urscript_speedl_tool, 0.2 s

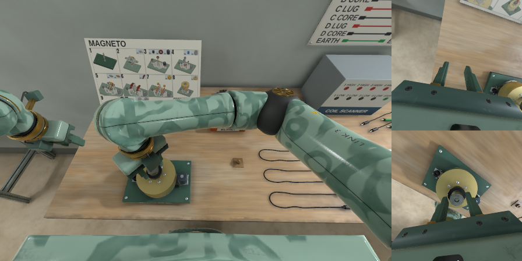R -121 420 165, 1 100 -1, 69 0 72, 41. L -378 418 247, 0 96 26, 100 0 0, 38. Base. Head 0 55. Camera 538, 0 82 57, 100 0 0

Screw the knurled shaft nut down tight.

speedl(in_tool([0.002, 0.003, 0.002, 0.02, 0.03, -2.12]), a=5) # right
rq_move(159) # right
speedl(in_tool([0.000, 0.000, 0.000, 0.00, 0.00, 0.00]), a=5) # left
rq_move(167) # left
set_base([0.000, 0.000, 0.00])
set_head([0.00, 0.00])
